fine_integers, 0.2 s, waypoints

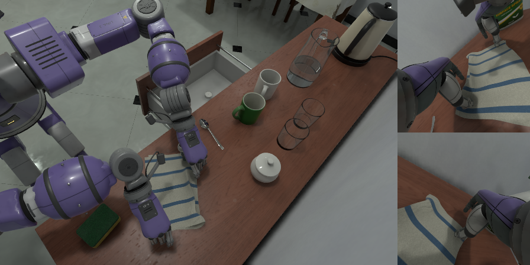R 630 143 871, 20 -5 -98, 95 -24 21, 36, tips 15 12 125, 15 83 125, 6 43 74, -10 40 66. L 547 323 869, 14 -4 -99, -96 24 -14, 39, tips 15 -9 124, 15 -82 125, 6 -43 75, -10 -40 66. Camera 728 101 1545, -32 41 -85, 70 71 8
62970,14319,87112,23475,18233,1939,3576,1490,1232,12505,1474,8272,12547,604,4343,7418,-1002,4035,6601,54711,32333,86882,-18746,24063,-1759,3908,1474,-868,12422,1513,-8214,12518,616,-4338,7459,-987,-4017,6638

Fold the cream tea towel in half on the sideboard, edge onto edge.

62064,14830,89172,23867,18053,2132,3659,1532,1203,12466,1479,8255,12547,601,4350,7399,-1001,4042,6602,55193,31849,88908,-18428,24762,-1843,3684,1465,-1121,12394,1519,-8191,12505,640,-4276,7415,-986,-4024,6563
